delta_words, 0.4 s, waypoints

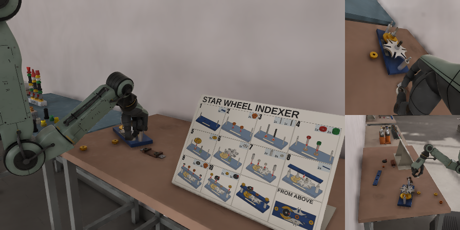R -154 373 992, 0 100 -1, 28 1 96, 6, tips 22 37 129, 24 71 131, 8 54 76, -14 51 68. Base. Camera 442, 0 27 96, 100 1 0

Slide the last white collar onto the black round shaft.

R left 22 up 28 away 89 tipaway 1 cw 4 close 6t501508496i501494497m500500501r500501500 B500500500
